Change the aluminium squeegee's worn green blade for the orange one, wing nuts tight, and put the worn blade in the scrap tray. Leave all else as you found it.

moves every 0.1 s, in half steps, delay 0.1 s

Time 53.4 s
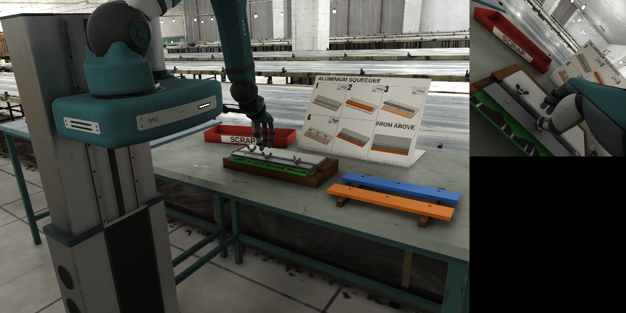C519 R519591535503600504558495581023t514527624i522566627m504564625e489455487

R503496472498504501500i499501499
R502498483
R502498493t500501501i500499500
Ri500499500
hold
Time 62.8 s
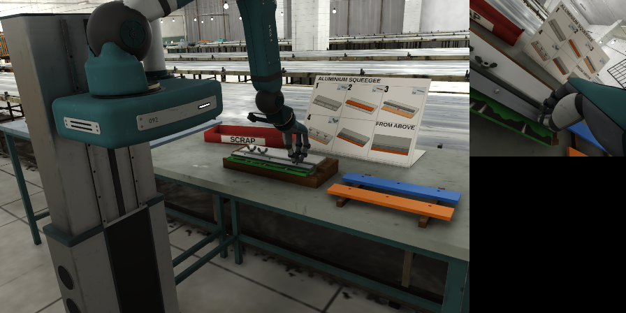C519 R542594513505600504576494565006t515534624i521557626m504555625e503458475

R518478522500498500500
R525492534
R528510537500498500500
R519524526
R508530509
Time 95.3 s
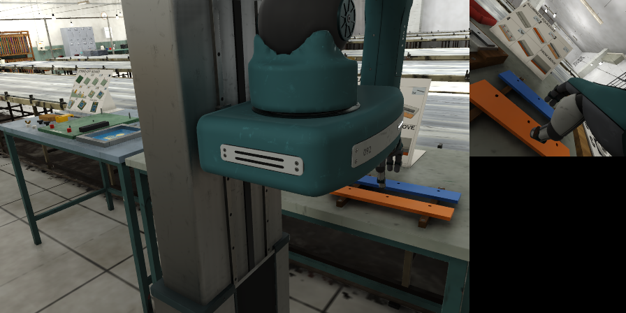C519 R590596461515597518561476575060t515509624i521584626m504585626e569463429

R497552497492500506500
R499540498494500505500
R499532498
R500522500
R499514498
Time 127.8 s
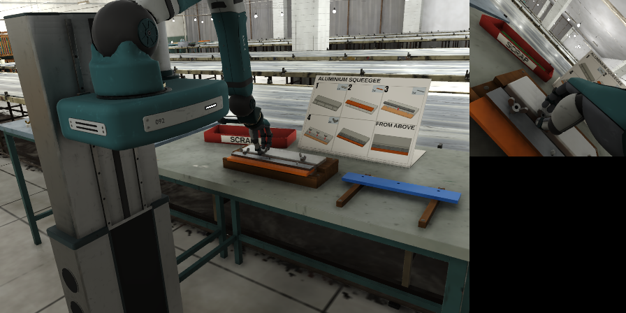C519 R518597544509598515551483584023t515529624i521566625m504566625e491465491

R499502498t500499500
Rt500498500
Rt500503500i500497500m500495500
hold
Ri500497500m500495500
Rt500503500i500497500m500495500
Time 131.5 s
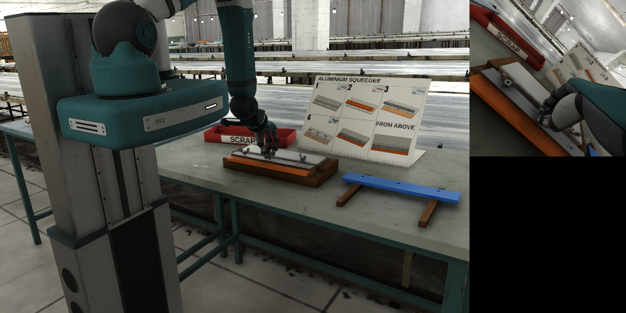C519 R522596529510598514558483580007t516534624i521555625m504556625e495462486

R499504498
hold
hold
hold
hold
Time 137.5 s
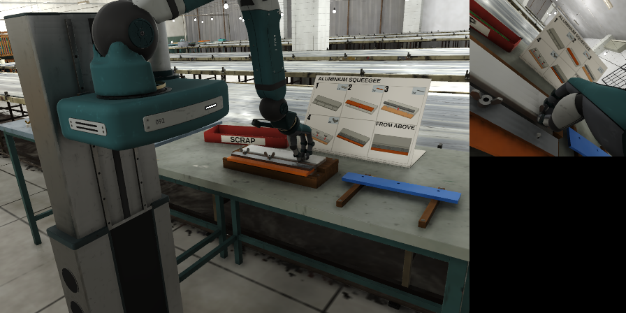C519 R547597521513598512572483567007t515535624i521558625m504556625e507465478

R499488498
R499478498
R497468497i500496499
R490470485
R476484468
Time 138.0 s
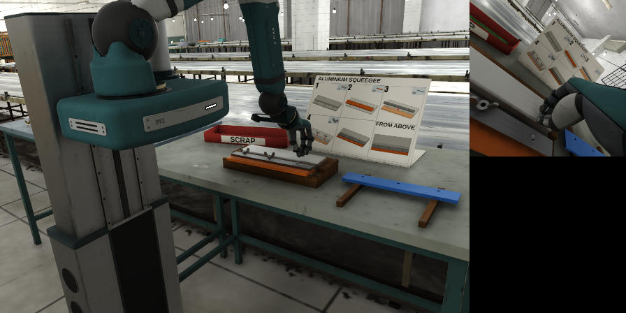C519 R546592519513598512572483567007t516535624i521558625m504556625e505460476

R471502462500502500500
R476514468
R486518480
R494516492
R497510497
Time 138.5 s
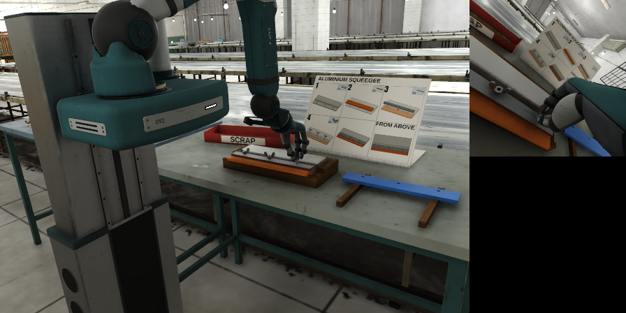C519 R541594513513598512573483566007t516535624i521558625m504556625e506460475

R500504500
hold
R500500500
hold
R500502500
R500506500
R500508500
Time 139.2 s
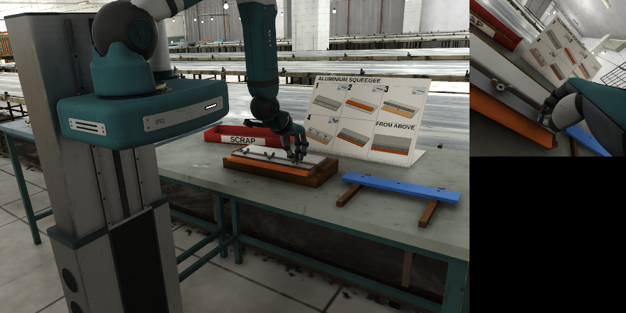C519 R541595513513598512573483567007t516535624i521558625m504556625e506461476

R500508500
R500506500
Rt500507498i500495498m500497498
Rt500508498i500494498
Rt500509498
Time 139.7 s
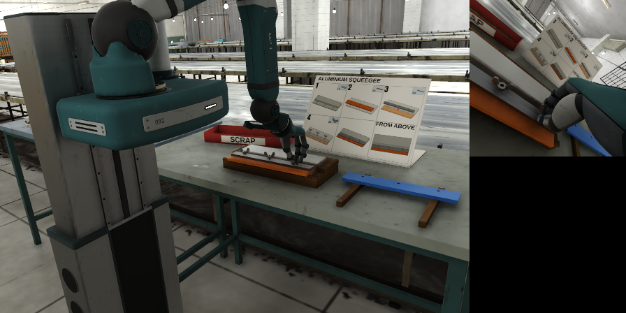C519 R541596513513598512573482566007t516534624i521557625m504555625e507462476

hold
R501502502t500510497
R503502503
R501502504
Rt501506499i500496499m500498500
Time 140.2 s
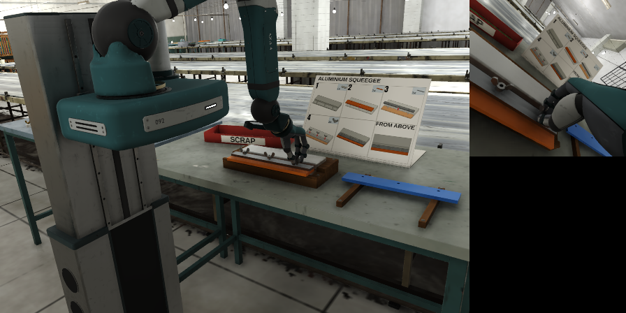C519 R542597513513599512573483567007t515535624i521557625m504555625e507463476

R497500503t501507498
R496500501t501508498i499495498m500497499
R494500499t501509497i499494498
R493500498m501496498
R495500497
R496500495
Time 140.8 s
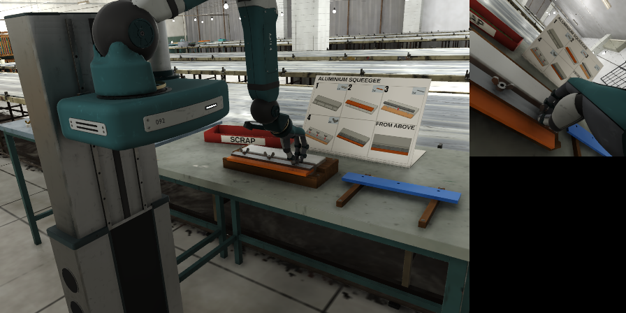C519 R541597513513598512573483567006t515536624i521558626m504556626e507463476

R496500495
R498500494
R499500493
R501500494
R502500493t501506498i499492497m500495497
R503500495
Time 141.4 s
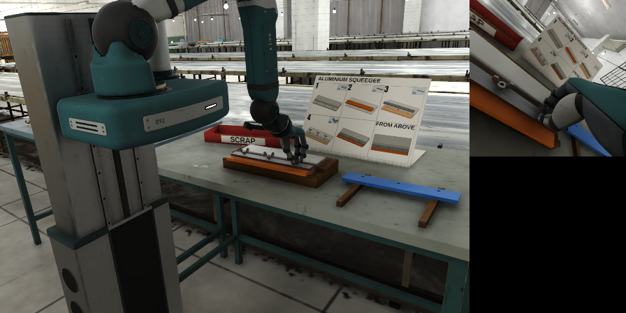C519 R541597513513598512573482567006t516536624i521559626m504556626e507463476

R505500496
R503500497
R503500500
hold
R501498502
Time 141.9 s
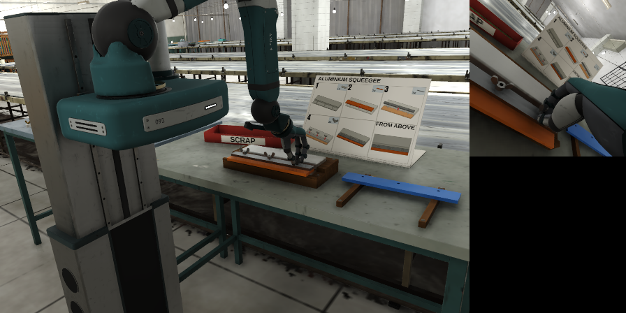C519 R542597513513598512573483567006t516535624i521557625m504555624e507463476

R500498503t500509497i500494498m500498499
hold
R499500498
R497500497
Rt501508498i499496498
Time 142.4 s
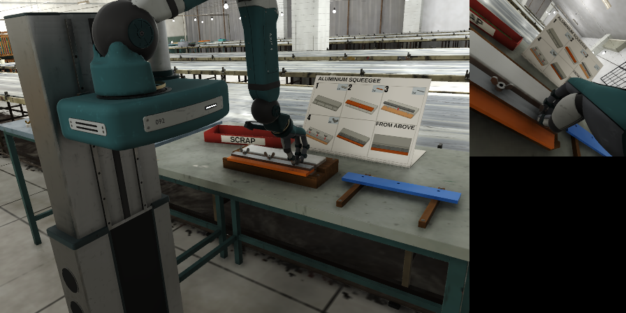C519 R542597513513598512573483566006t516535624i522558625m504555624e507463476

Rt500505499i499496499m500498500
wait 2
Rt500503499i500497499m500499499
Rt501500500i500500499m500500499
Rt500498500i500502500m500502500
Rt500496500i500504500m500504500
Rt500493500i500507500m500510500
Rt500495500
Ri500503500m500505500
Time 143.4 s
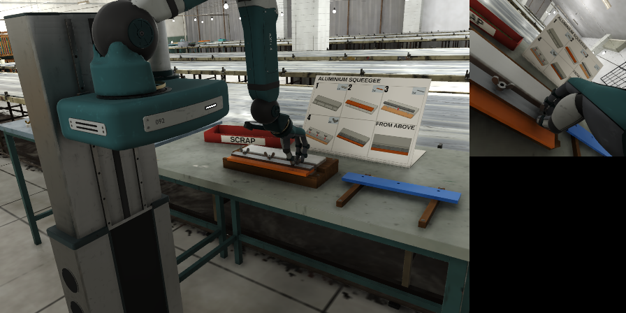C519 R541597513513598512573483567019t516530624i521564625m504563625e507463476

hold
hold
R500498500
R500494500
R499490498
R499480498
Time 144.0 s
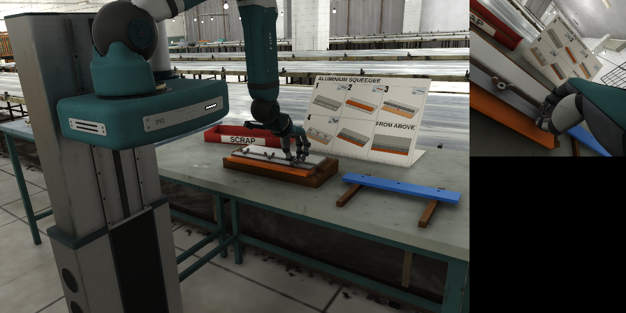C519 R541596513513598512573483567023t515528624i521566625m504566625e507462476

R500466500
R501462502
R500470500
R501480502
hold
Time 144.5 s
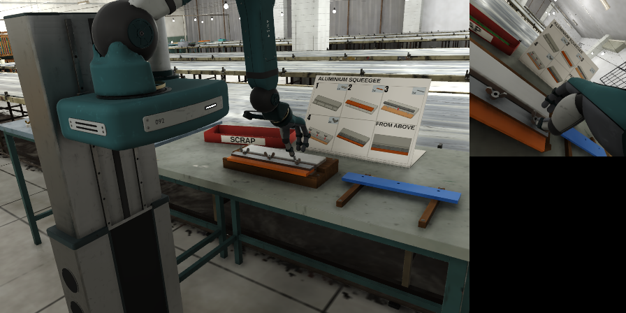C519 R541588513513598512573482566023t515528624i521566625m504566625e504455473

R500498500
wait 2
Rt500515499i500508500m501485496
Rt504531490m501480490
Rt506534485m501481489
Rt506528484m501483487
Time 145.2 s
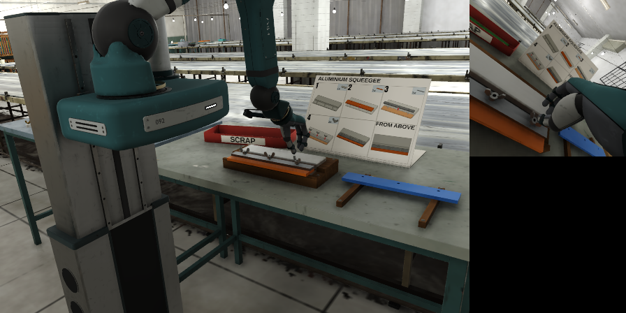C519 R541588513513598512573483567000t518549619i521573625m505550618e504455473

Rm500484486
Rm500486485
Rm500489485
Rt500502499m500493487
Rm500497490
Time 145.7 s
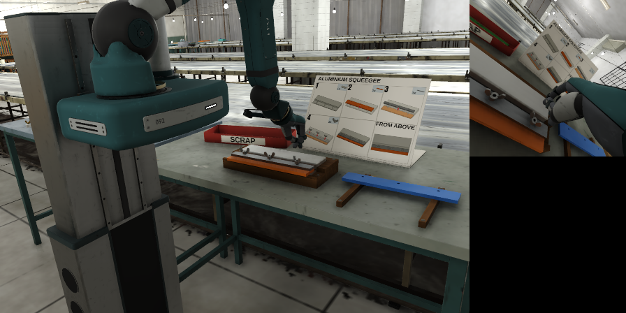C519 R541588513513598512573483567000t522569607i521574625m505528596e504455473

Rm500499492
Rm500500492
Rm500500492
Rm500501492
Rm500501492
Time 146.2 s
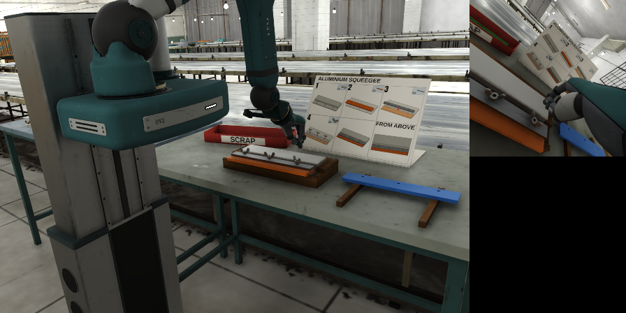C519 R541588513513598512573483567000t523570607i522575626m505529585e504455473

Rm500501492
Rm500501492
Rm501501492
Rm501501492
R501500502m500502493
Rm500502493
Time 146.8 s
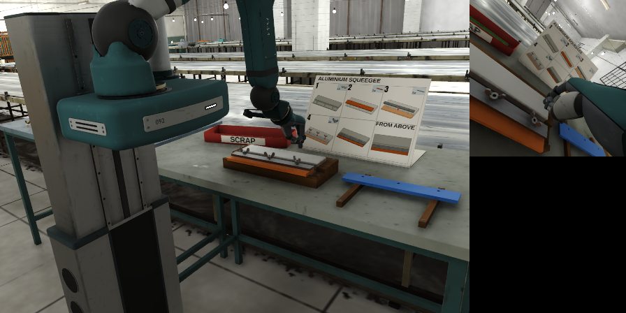C519 R542588513513598512573483567000t522570607i522576626m505532576e504455473

Rt501506493i500487500m500503493
Ri500490501m500503494
Ri500489501m500504495
Ri499486499m500504495
Ri499483498m500504496
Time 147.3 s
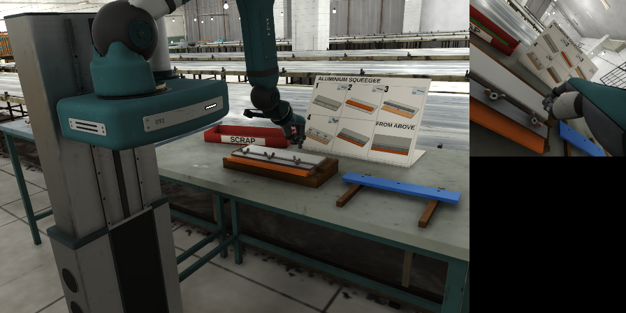C519 R542588513513598512573483567000t522568607i522573628m505537567e504455473

hold
hold
hold
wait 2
R503502487500502500500
R505506478500504500500
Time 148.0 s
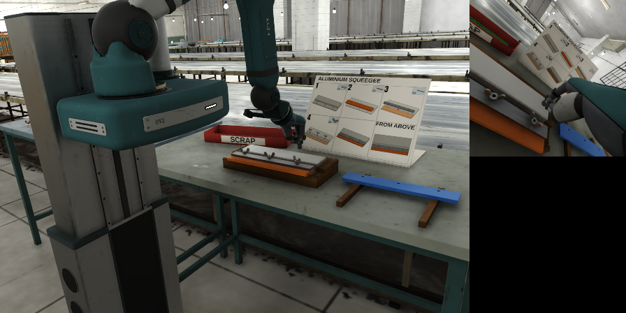C519 R542588513513598512573483566000t522568607i522572628m505540564e504455473

R508510470500506500500
R510510471500506500500
R506506479500504500500
hold
hold
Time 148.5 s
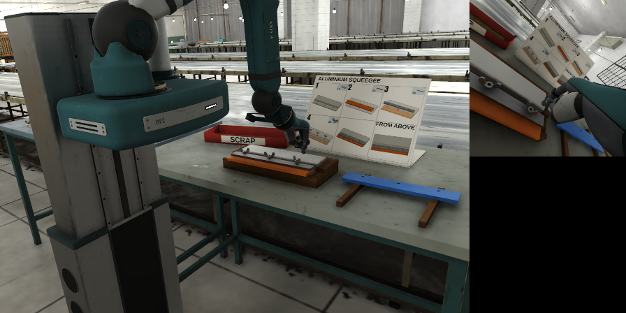C519 R543590507513598511575483563000t522568607i522572628m505540564e507456471

hold
R502512499
R500522500
R501524502
R501520502
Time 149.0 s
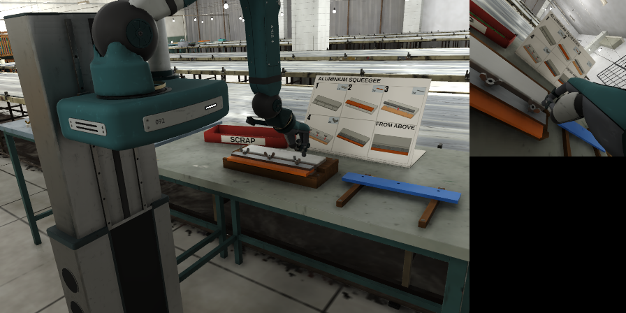C519 R543594507513598511575483563000t522568607i522572628m505540564e508459473

R500512500
R497504497
R494500487500502500500
R489498478
R474500478500500500500
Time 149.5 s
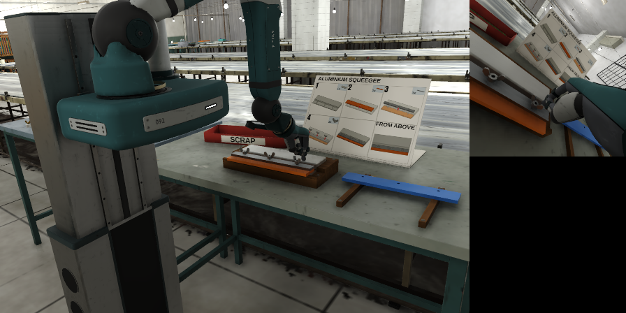C519 R542595505514598511576483563000t522568607i522572628m505540564e509460472

R462500485500496500500
R458502509500492500500i499479495
R467502533500490500500i499478495
R490500547500490500500i499479495
R517500548
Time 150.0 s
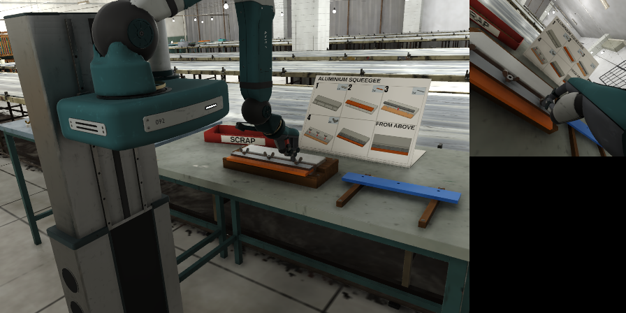C519 R536595508513598512572483567000t522566608i522569628m505540564e506461476

R538500530500502500500
R551500505500508500500
R537500472500510500500
R514498452500510500500
R483498454
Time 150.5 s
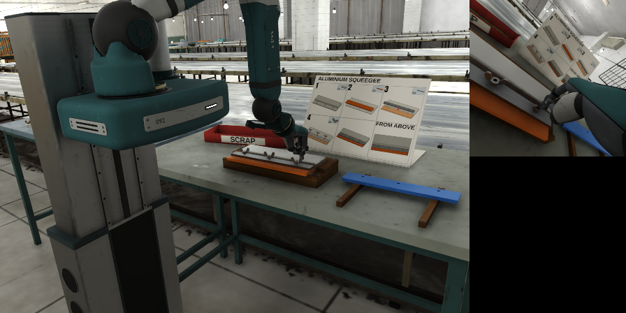C519 R543595507513599511576483563000t522566608i523569628m505540564e509461473

R459500469500500500500
R453502500500492500500
R462500526500488500500
R487500544500490500500
R515500550500494500500
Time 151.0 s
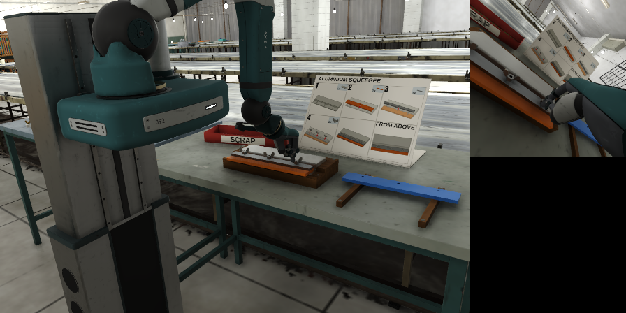C519 R535596508513598512572483567000t522566608i522569627m505540564e506461476

R538500533500500500500
R552500509500506500500
R542500475500510500500
R520498455502512499500
R489498452
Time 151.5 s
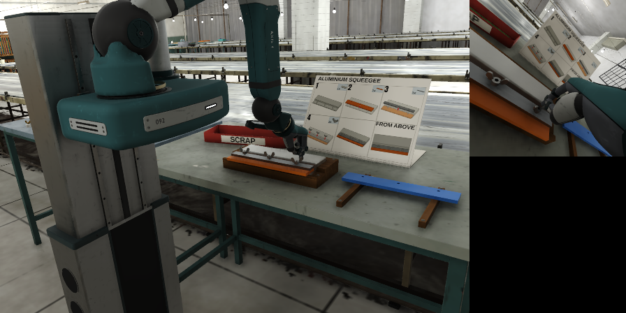C519 R543596507513598511575483563000t522566608i523569628m505540564e509461473

R463500465500500500500
R454500494498494501500
R458500522500490500500
R483500543500490500500
R510500549500492500500
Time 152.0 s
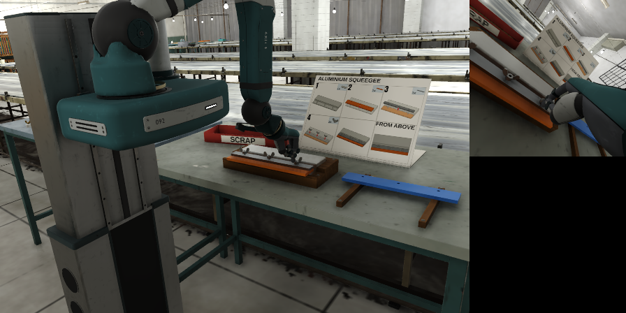C519 R535596507513598512573483567000t522566608i522569627m505540564e506461476

R536500537500500500500
R550500513500506500500
R544500481500510500500
R524498457500510500500
R493498451502508499500
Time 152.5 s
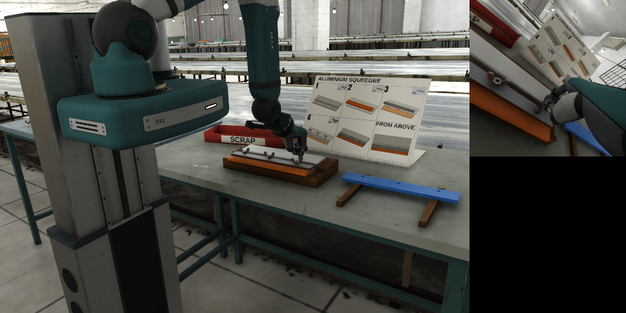C519 R543596508513599511575483564000t522566608i523569628m505540564e508461473

R467500460502502499500
R454500489500494500500
R457500517498490501500
R479500541500490500500
R505500550500492500500
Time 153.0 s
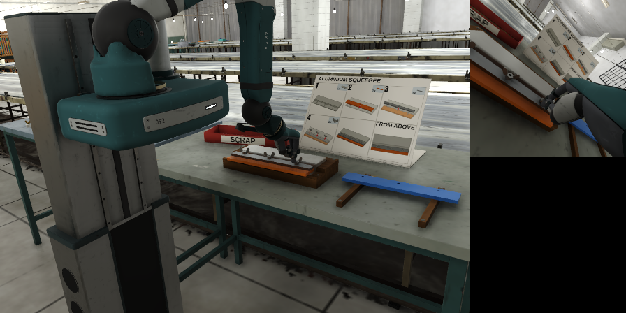C519 R535596507513599512573483566000t522566608i522569627m505540564e506461476

R532500541500498500500
R548500520500504500500
R544500490500508500500
R530500467500510500500
R511498463502508499500
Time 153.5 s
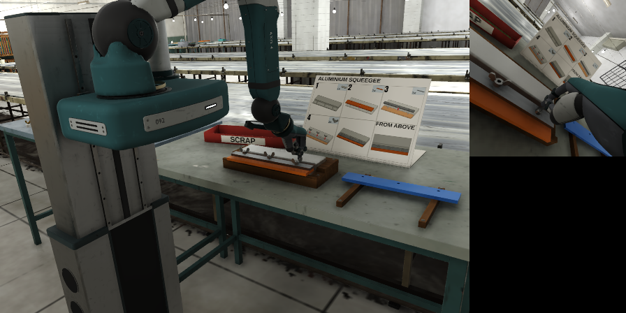C519 R543596509513599511575483564000t522566608i523569628m505540564e508462474

R494498468
R492500481500502500500
R498500491
hold
hold
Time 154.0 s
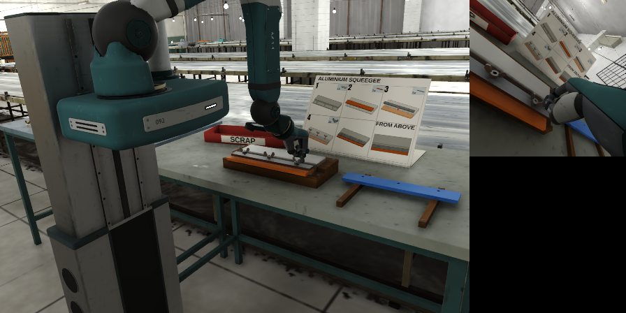C519 R542596505513598511576483563000t522566608i522569628m505540564e509461473

hold
R495500497
R491498495
R489498493
R488500495
R488500495
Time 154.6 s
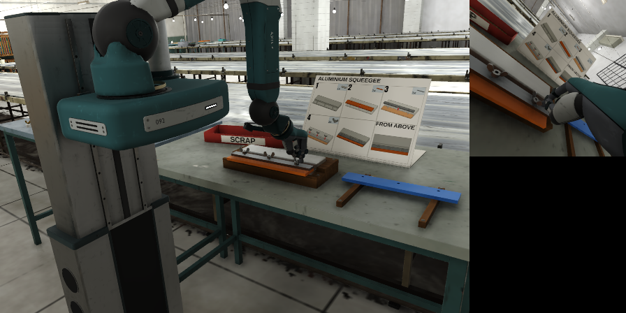C519 R541596504513599511576483563000t522566608i522569628m505540564e509461473

R486500496500498500500
R486500499
R486500502500498500500
R485500504500496500500
R487500506
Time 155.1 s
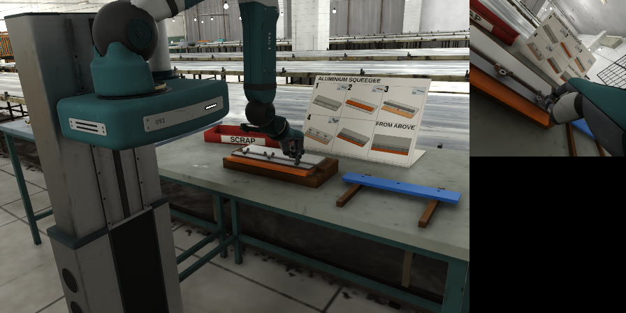C519 R538596503513598511575483563000t522566608i522569628m505540564e508461474

R487500506
R486500509500496500500
R486500512
R487500513500496500500
R490500513500496500500
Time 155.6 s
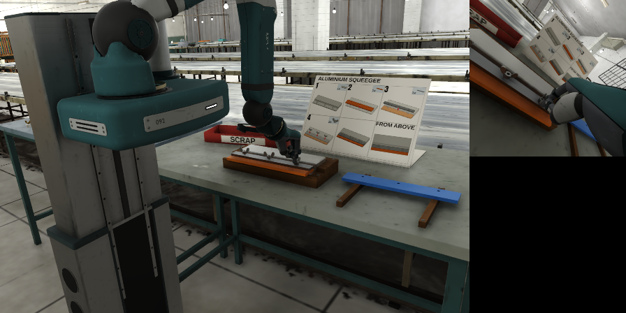C519 R536596505513598512574483565000t522566608i521569628m505540564e507461475

R491500518
R491500520500496500500
R494500524
R493500526499494498500
R498500501500500500500
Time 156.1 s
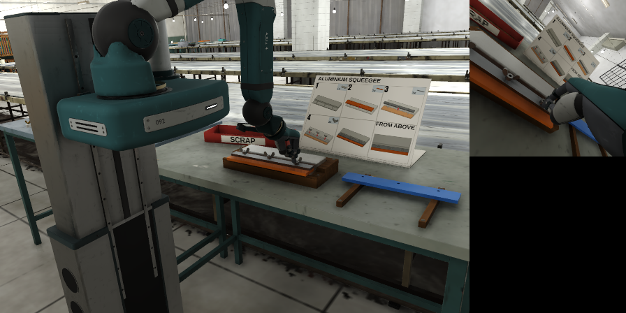C519 R536596506512599512574483566000t521565609i520567627m505540564e507461475

hold
hold
hold
R498500504t502510492
hold
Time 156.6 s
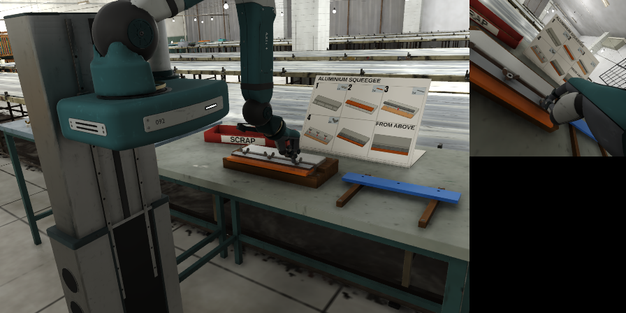C519 R536596506512599512574483565000t522565608i521568627m505540564e507461475

R498498501
R503492495499500498500
R502480496
R494464505500498500500
R482462528500492500500
